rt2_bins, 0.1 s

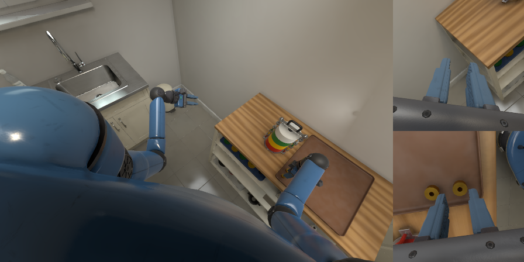R 490 -380 926, 0 0 -100, -90 43 0, 31. L 603 265 1139, 60 -63 -50, -78 -32 -53, 26. Base. Camera 91 28 1754, 46 21 -86, 41 -91 0

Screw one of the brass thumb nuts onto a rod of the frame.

0 128 129 121 128 128 128 170 128 128 128 128 128 128 185 128 128 128
